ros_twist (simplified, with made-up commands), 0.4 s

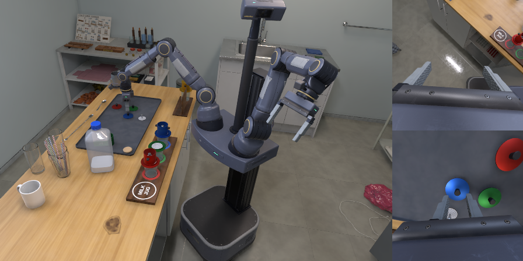R 383 -572 74, 0 0 -100, -42 -91 0, 36. L 274 457 470, 56 -4 -83, -8 -100 0, 110. Base. Camera 1010 888 992, -52 -63 -57, -80 60 6

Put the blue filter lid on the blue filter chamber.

right_twist: {linear: {x: -0.002, y: 0.003, z: -0.072}, angular: {x: 0.00, y: 0.00, z: 0.00}}
right_gripper: {position: 0.036}
left_twist: {linear: {x: 0.000, y: 0.000, z: 0.000}, angular: {x: 0.00, y: 0.00, z: 0.00}}
left_gripper: {position: 0.110}
cmd_vel: {linear: {x: 0.000, y: 0.000}, angular: {z: 0.000}}
